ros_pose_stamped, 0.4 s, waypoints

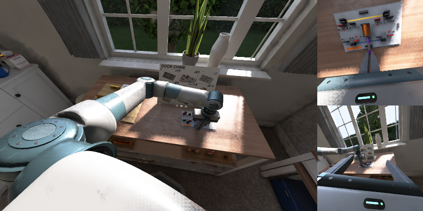R 280 -446 314, 77 63 -7, 57 -73 -38, 128. L 530 -20 40, 0 0 -100, 37 -93 0, 6. Base. Head 30 50. Camera 120 36 652, 56 32 -76, 49 -87 0
right_pose: {position: {x: 0.2796, y: -0.4457, z: 0.3140}, orientation: {x: -0.724, y: -0.107, z: -0.584, w: 0.352}}
right_gripper: {position: 0.1280}
left_pose: {position: {x: 0.5297, y: -0.0202, z: 0.0398}, orientation: {x: -0.982, y: -0.188, z: 0.000, w: 0.002}}
left_gripper: {position: 0.0064}
base: {forward: 0.0000, left: 0.0000, turn_left: 0.000}
head: {pan: 0.516, tilt: 0.865}

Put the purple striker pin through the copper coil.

right_pose: {position: {x: 0.2796, y: -0.4456, z: 0.3140}, orientation: {x: -0.724, y: -0.107, z: -0.584, w: 0.352}}
left_pose: {position: {x: 0.5506, y: -0.0115, z: 0.0398}, orientation: {x: -0.982, y: -0.190, z: -0.002, w: 0.002}}
left_gripper: {position: 0.0003}
base: {forward: 0.0000, left: 0.0001, turn_left: -0.001}
head: {pan: 0.514, tilt: 0.865}
